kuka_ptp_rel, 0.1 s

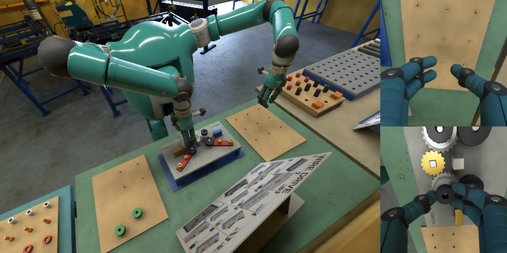R joints 121 41 -109 105 114 -61 77, 400 -45 107, -1 -1 -100, 100 -3 -1, 17, tips 0 -17 145, 12 19 146, -12 16 146. L joints 97 84 -85 106 -76 83 134, 434 332 152, 0 1 -100, -5 100 1, 19, tips 0 19 145, 12 -18 147, -12 -18 147. Torso joints 485. Base. Camera 809 -193 650, -62 26 -74, 46 89 -7

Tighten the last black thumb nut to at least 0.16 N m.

R: PTP_REL {A1 1.41, A2 -0.34, A3 -1.77, A4 0.00, A5 1.66, A6 1.52, A7 11.53}
R: GRIP(2.3)
L: PTP_REL {A1 0.12, A2 0.08, A3 0.05, A4 0.09, A5 0.01, A6 0.06, A7 0.06}
L: GRIP(19.2)
